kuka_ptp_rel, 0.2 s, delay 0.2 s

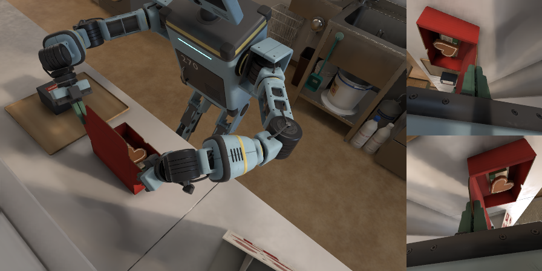R joints 101 26 -62 77 96 -78 -36, 605 -61 157, 8 60 -79, -99 13 -1, 2. L joints 116 46 -88 72 123 -74 -60, 610 233 163, 9 -62 -78, 99 12 2, 2. Torso joints 442. Base. Camera 906 600 890, -56 -36 -75, -66 74 13

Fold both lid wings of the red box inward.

R: PTP_REL {A1 -0.54, A2 2.14, A3 -1.98, A4 10.25, A5 -12.81, A6 2.36, A7 21.12}
R: GRIP(0.2)
L: PTP_REL {A1 2.42, A2 4.42, A3 -3.35, A4 11.77, A5 -12.72, A6 9.15, A7 21.71}
L: GRIP(0.0)
